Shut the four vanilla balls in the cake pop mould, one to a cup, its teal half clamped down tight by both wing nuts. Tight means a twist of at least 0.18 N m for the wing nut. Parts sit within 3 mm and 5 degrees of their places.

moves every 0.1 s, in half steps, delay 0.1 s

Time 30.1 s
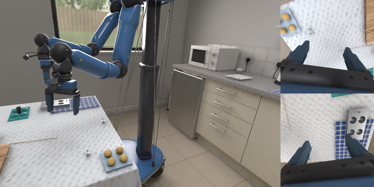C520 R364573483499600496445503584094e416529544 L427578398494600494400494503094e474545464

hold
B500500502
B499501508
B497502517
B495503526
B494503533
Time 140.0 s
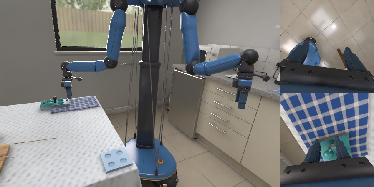C520 R370619534500600500536500407040e448548535 L629578440503600492459494409094e586545507

R452498480498490499500
R452498480498490499500
R464502498500490500500
R475500520499490502500
R481498530499490502500
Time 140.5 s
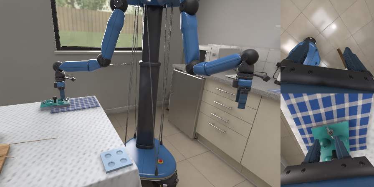C520 R359619532500600500545499411041e437545535 L629578439503600492460494409094e586545507

R489498533500490500500
R510498531502490501500
R532500525500490500500
R542502523500490500500
R541502525500490500500
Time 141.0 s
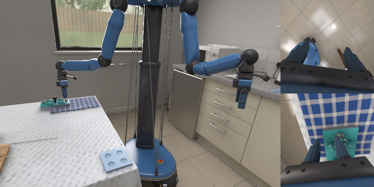C520 R363619540500600500554500416040e442546536 L629578439503600492459494409094e586545507

R534500505500490500500
R525498484500490500500
R518500471501490498500
R514502467501490498500
R493500467500490500500 L500500500
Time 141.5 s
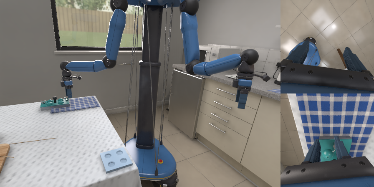C520 R369619536500600500561500421040e448547536 L629578440503600492459494409094e586545507

R473498471500490500500
R480498475
R500500479
R506500490
hold
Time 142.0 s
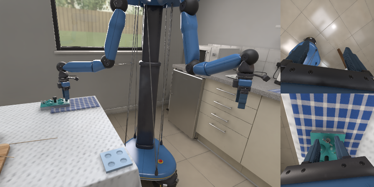C520 R367619530501600500565500424040e445547534 L629578440503600492459494409094e586545507

hold
hold
R500500500
hold
R500500500500496500500
R500504500500482500500
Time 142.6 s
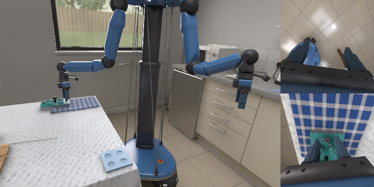C520 R367619530500600500565500424040e445547534 L629578440503600492459494409094e586545507

R502506501500470500500
R500504500500470500500
R500502500500474500500
R500500500500484500500
hold
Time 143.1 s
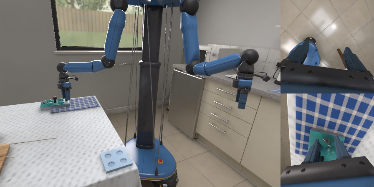C520 R367620530500600500581500442040e445547534 L629578440503600492459494409094e586545507

hold
R500498500500500500466
hold
R500500500
hold
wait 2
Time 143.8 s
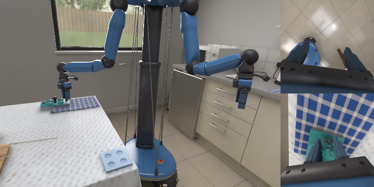C520 R367620530500600500582500442019e445547534 L629578440503600492459494409094e586545507

hold
hold
R500500500500508500500
R500500500500544500500
R500500500500580500500
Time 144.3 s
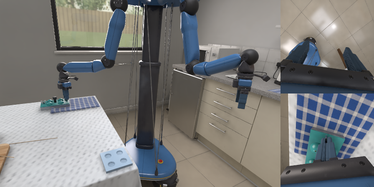C520 R367620530500600500577500437004e445547534 L629578440503600492459494409094e586545507

R500500500500584500500
R500500500500570500500
R500500500500554500500
R500500500500542500497
R500500500500534500500
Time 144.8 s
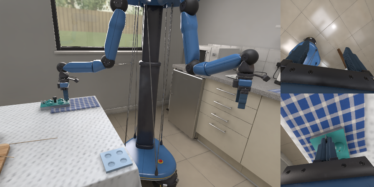C520 R367620530500600500523500403005e445547534 L629578440503600492459494409094e586545507

R500500500500528500500
R500500500500524500505
R500500500500520500500
hold
R500500500499506502508
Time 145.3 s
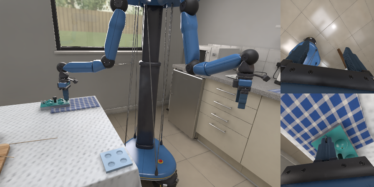C520 R367620530500600500503500400004e445547534 L629578440503600492459494409094e586545507

hold
R500500500500502500500
hold
hold
R500500500500508500500
R500500500500516500500
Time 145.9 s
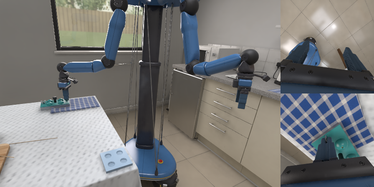C520 R367620530500600500500500400005e445547534 L629578440503600492459494409094e586545507

R500500500500516500500
R500500500500514500500
R500500500500512500500
R500500500500512500504
hold
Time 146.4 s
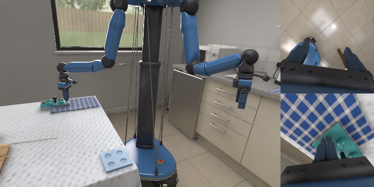C520 R367620530500600500491500400007e445547534 L629578440503600492459494409094e586545507

hold
hold
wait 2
R500500500498504499534
hold
hold
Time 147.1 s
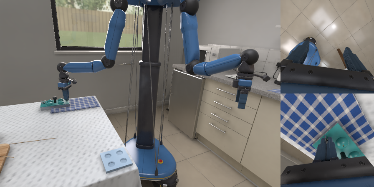C520 R367620530500600499490499400006e445547534 L629578440503600492459494409094e586545507

hold
hold
hold
hold
hold
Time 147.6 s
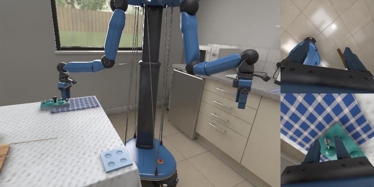C520 R367620530500600499488499401040e445547534 L629578440503600492459494409094e586545507

R500492500501500503500
R500482500
R500466500501500507540
R497448501498500515540
R496438500499500522540
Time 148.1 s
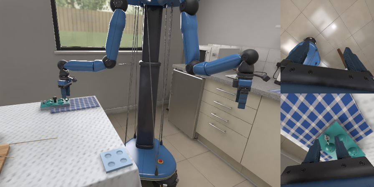C520 R366612530493600499488499401046e450548535 L629578440503600492459494409094e586545507

R494432499499500527540
R494432499499500527534
R493434501499500527500
R493444501499500522500
R496462500498500515500
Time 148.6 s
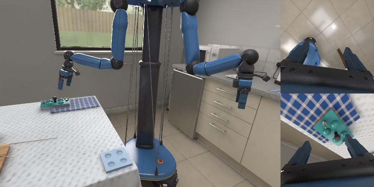C520 R365594530470595498489495401094e462549535 L629578440503600492459494409094e586545507

R497478501500500509500
hold
hold
hold
hold
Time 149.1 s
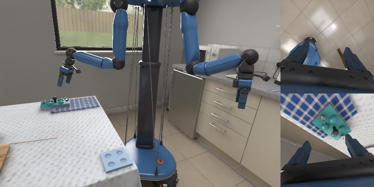C520 R364592530466594498489494401094e463549535 L629578440503600492459494409094e586545507

hold
hold
hold
hold
hold
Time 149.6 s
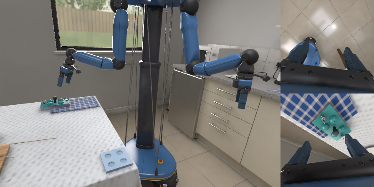C520 R364592530466594498489494401094e463549535 L629578440503600492459494409094e586545507

done
